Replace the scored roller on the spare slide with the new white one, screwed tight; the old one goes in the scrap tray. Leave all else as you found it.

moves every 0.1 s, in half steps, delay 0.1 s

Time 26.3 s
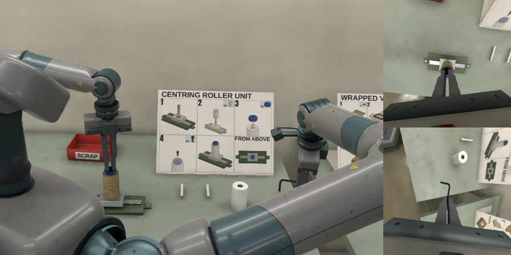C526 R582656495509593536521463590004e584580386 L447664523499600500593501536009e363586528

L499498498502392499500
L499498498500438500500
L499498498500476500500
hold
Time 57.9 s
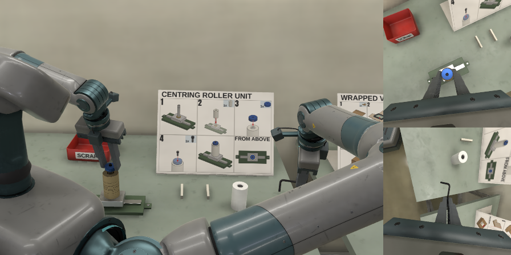C526 R582657495508593537521463590004e584580386 L447663525509595529595500470034e360582526

L496502607500512500500
L496528623502512499500e481538507
L497550625502510499500e488544511
L496576612502510499500e498552514
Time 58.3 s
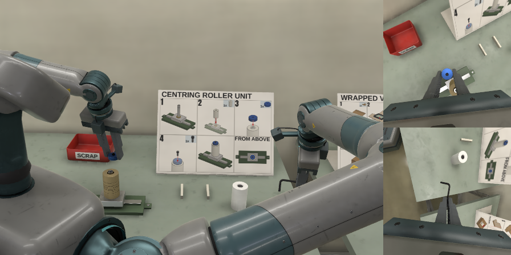C526 R582656495509593537521462590004e584580386 L447664543511596528593500464034e356586526

L497596596504510498500e506560517
L496614572504508498500
L499622550504508498500
L498612528
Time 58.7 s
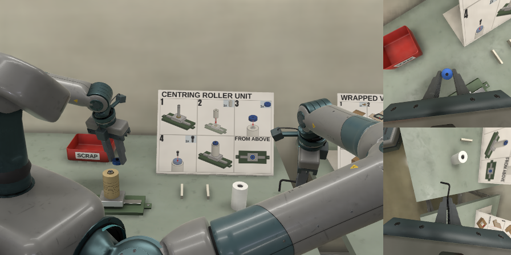C526 R582657495509593536521463590004e584580386 L447680558512595527591500459034e356594529

L498592514502504499500
L500564504
L500542500
L499524498e511510503
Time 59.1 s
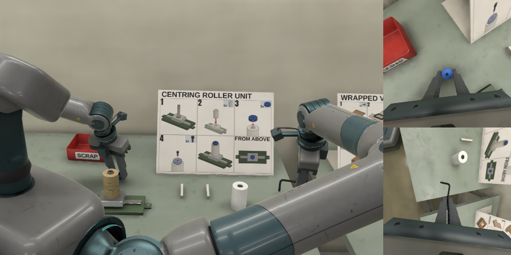C526 R582657495509593536521463590004e584580386 L447695561513595528590500457034e357604531

hold
hold
hold
L501500497500500500540
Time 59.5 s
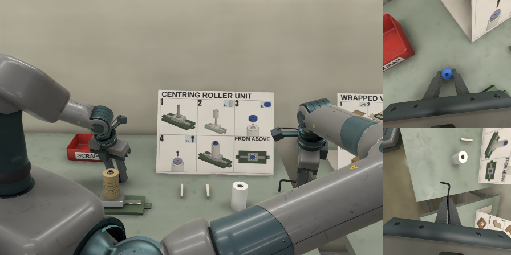C526 R582657495508593536521463590004e584580386 L447697561513595528590500457034e358605531

hold
hold
hold
L499496498
L499484498
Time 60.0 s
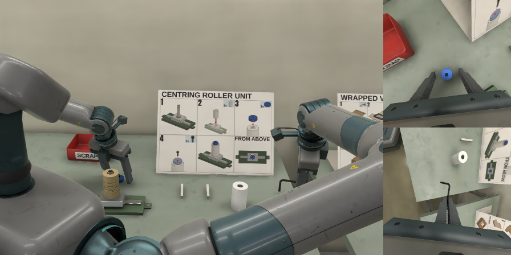C526 R582657495508593536521463590004e584580386 L447698561513595528590500457074e358605531

L498464496500502500500
L496432488
L495402478502504499500
L493384459502506499500e474444484
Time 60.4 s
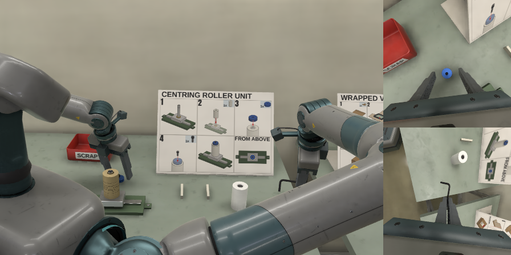C526 R582657495508593536521463590004e584580386 L447691561514595528590500456074e357603531

L491378439502508499500e472438481
L490382420502508499500e471438479
L488390405500508500500e476444479
L488406392500506500500e478448480
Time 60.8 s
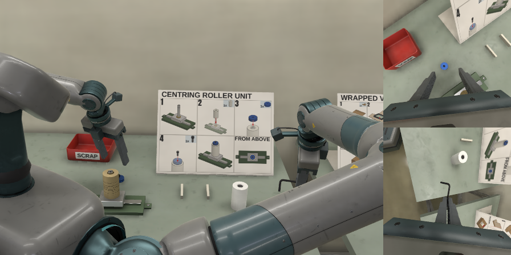C526 R582657495508593536521463590004e584580386 L446671551516594529588500453074e352593527

L489420382500508500500e486452482
L494452382500508500500e496464488
L498484391500508500500e510480497
L505532417500508500500e522504509
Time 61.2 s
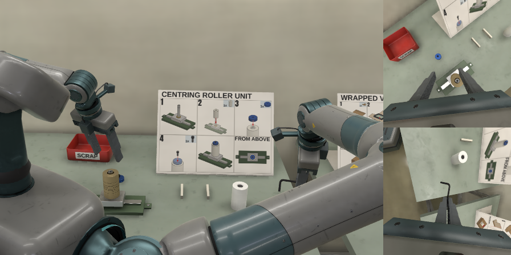C526 R582656495508593536521463590004e584580386 L444659532518594529586500449074e348585524

L514572448500508500500e535528520
L518592478500508500500e535544525
L519592497e535550525
L514576506e523546519
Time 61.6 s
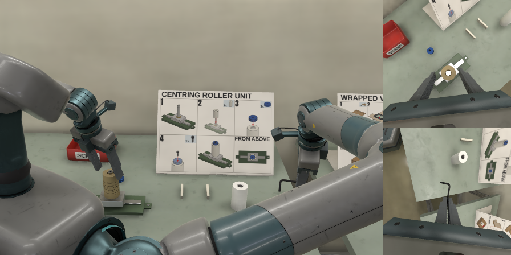C526 R582657495508593536521463590004e584580387 L446670524519594529584500445074e353587526

L510558511e514538515
L506536508e507526510
L503518505e507514505
L500506500e504506503
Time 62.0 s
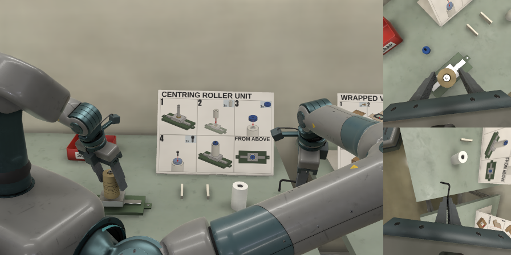C526 R582657495509593536521463590004e584580386 L448680526519594528583500444074e356594529

Le501502502
hold
L499498498
L499498498502500499460
L499498498502500499460
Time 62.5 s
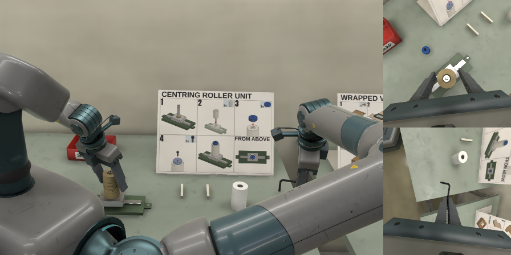C526 R582657495508593536521463590004e584580386 L448680526519594528583500444074e356594529

L499498498500502500460
L499498498500500500490
L499494498500500500490
L499478498500500500490
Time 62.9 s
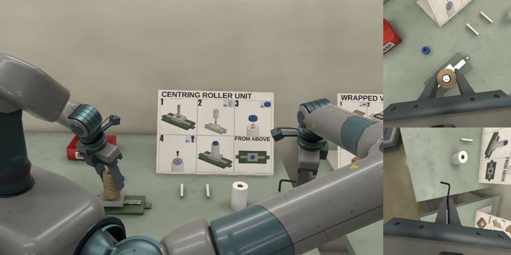C526 R582657495508593536521463590004e584580386 L448680526519594529583500444048e356594529

L499454498
L497424499e488458486
L498404496e486446482
L499394498e487444480
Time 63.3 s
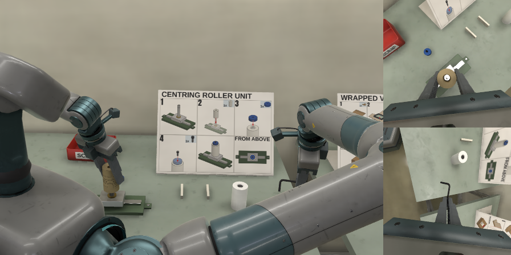C526 R582657495508593536521463590004e584580386 L448673526520594529583500444048e355591528

L498402501500498500500e491452482
L492422511500494500500e490466485
L487446527500490500500e483480489
L474468558500486500500e475498490
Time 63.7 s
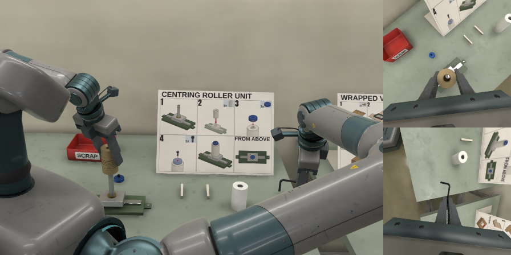C526 R582656495508593537521463590004e584580386 L448658527519594529584500445048e353583525

L465484585500484500500e465512493
L454496609500482500500e461522495
L449504620500484500500e462530497
L448512623500486500500e467528497
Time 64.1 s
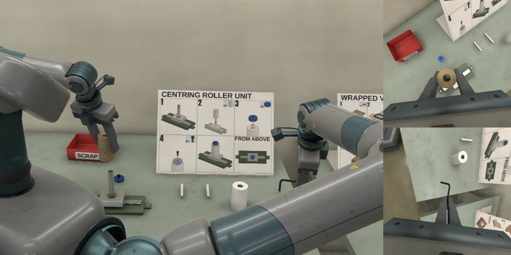C526 R582656495508593537521462590004e584580386 L442655541516594530588499453048e347583523

L447516626502486499500
L449518625502486499500
L449520625503488501500
L449524625503488501500
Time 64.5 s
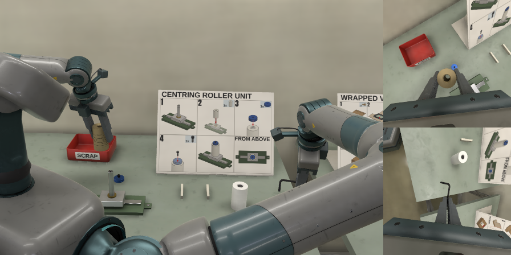C526 R582657495509593536521463590004e584580386 L434658562514594530592499460048e342588522

L449524625503488501500
L448528623502488499500e513522512
L450528622502488499500
L450532622503486501500
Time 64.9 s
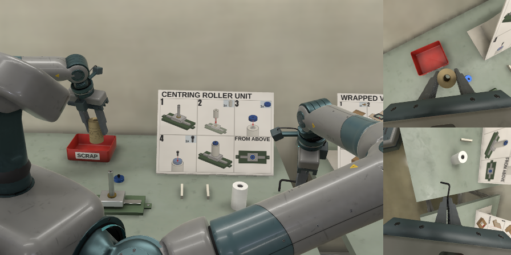C526 R582656495509593536521463590004e584580386 L426663583512594531594499467048e341593524

L454534620504486500500
L456540612504484500500
L461540599504484500500
L470538574503484501500
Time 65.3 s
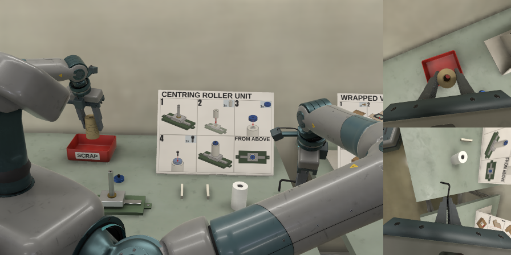C526 R582657495509593536521463590004e584580386 L418669603509594532597499475048e346597526

L480530548503486501500
hold
L497504508
hold
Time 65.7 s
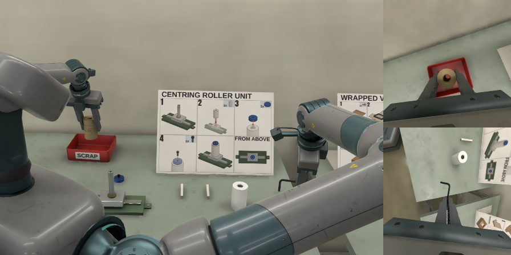C526 R582657495509593536521463590004e584580386 L415675612507594534598500482048e350601528

L501498497
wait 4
L501494497
hold
hold
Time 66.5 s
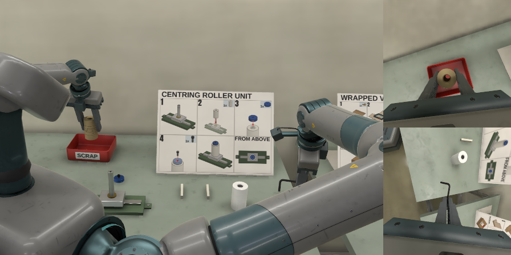C526 R582657495509593536521463590004e584580386 L415675612507594534598500482048e351601528

hold
L502508495
L501524493
L501546488
L501560488e507522505
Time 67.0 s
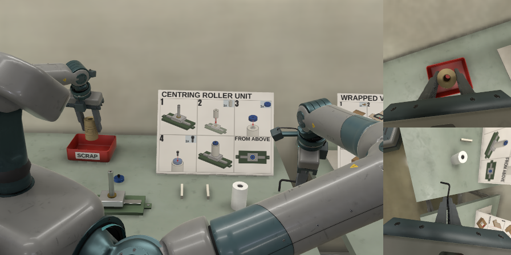C526 R582656495509593536521463590004e584580386 L415676612507594534598500482048e351602529

L501562488
L501554488
L500540491
L499524494
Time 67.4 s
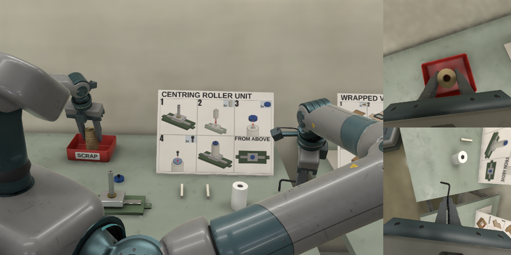C526 R582657495509593536521463590004e584580386 L416687610506594534598500482048e351605529

L498512496
hold
hold
L501498497500500500526
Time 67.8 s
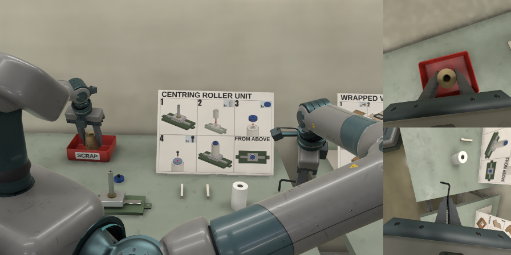C526 R582657495509593536521463590004e584580386 L415690610507594534598500482048e351607529

hold
hold
L499498498
L499496498
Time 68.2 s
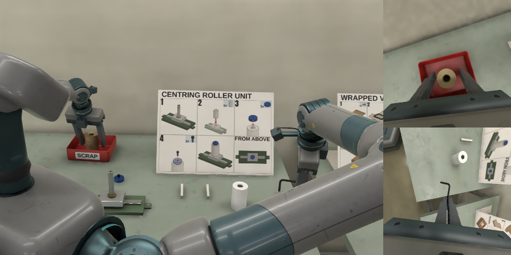C526 R582657495509593536521463590004e584580386 L416690610507594534598500482074e351607529

L499478498
L501458497
L504434494500502500500
L511422490498506501500
L528408477498514501500
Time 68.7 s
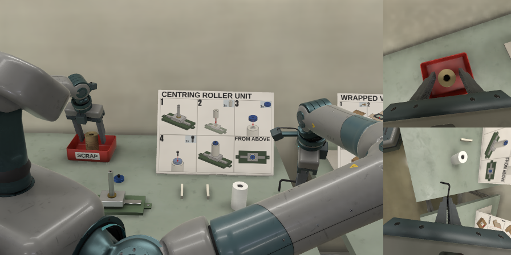C526 R582657495509593536521463590004e584580386 L416685610507594534598500482074e350605529

L551400463498522501500
L576404446498526501500e524454499
L592416433498526501500e538456503
L604436422496524502500e547460505
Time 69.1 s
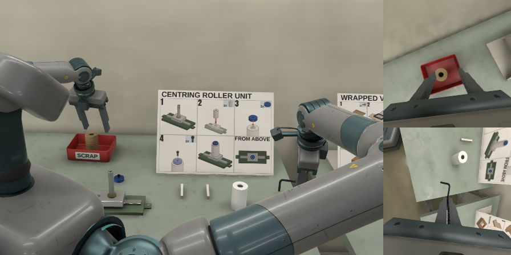C526 R582657495509593536521463590004e584580386 L423670605510594532596500472074e351598528

L613450418498522501500e556466508
L617462416498520501500e563470508
L618470415497518499500e567474508
L620478414497518499500
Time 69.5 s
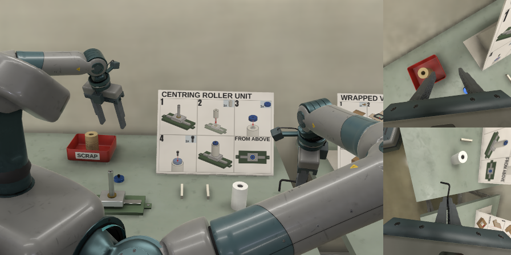C526 R582656495509593536521463590004e584580386 L441661592513594530591500459074e358591529

L620482414499518498500
L620488414500518500500
L620492414500518500500
L620498414500516500500e594488504
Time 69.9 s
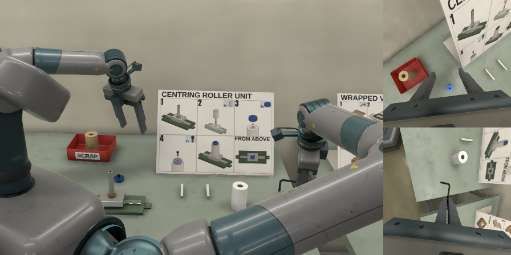C526 R582657495509593536521463590004e584580386 L461657578516595528587500450074e370588530

L620500414499516498500e597490500
L620504414499516498500e602492497
L620506414499516498500e603498495
L621508416499518498500e608502492
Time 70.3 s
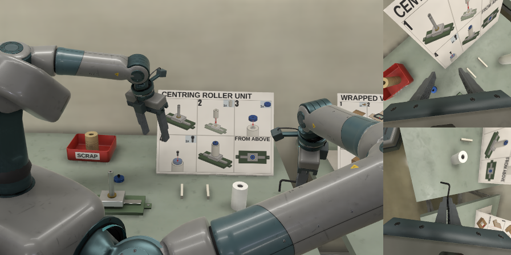C526 R582657495509593536521463590004e584580386 L481658564518595526582500442074e385585530

L620512419499518498500
L620514419501518497500
L619518417501518497500
L620520419501518497500
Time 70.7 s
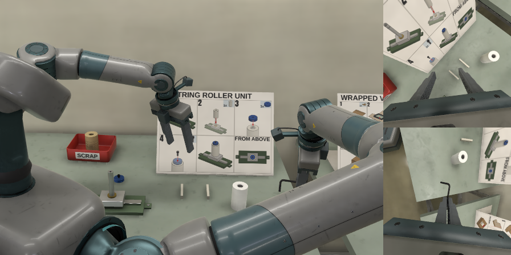C526 R582657495509593536521463590004e584580386 L502660550521595524575500434074e403585528

L620524419502518499500
L619528421501520497500
L618532424501522497500e611530462
L613542431503526496500
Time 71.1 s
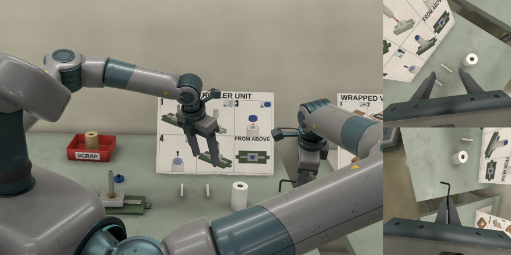C526 R582657495508593536521463590004e584580386 L522664536524595522568500427074e421589523

L606546439503526496500
L583546456503526496500
L559538470503522496500
L529524487
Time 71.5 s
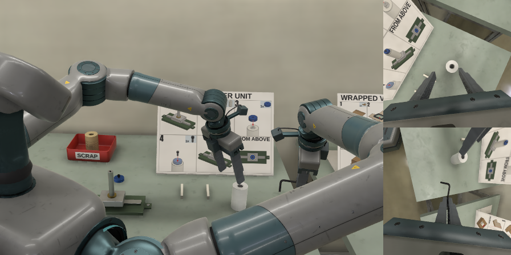C526 R582657495508593537521462590004e584580386 L541671525528594519557500418074e437595517

L511510495
hold
hold
hold
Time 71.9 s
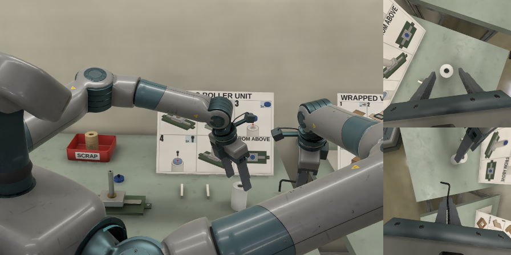C526 R582657495508593536521463590004e584580386 L545675524530594518551500414074e440598515

hold
L497498499
L496498500
hold
L494498501
hold
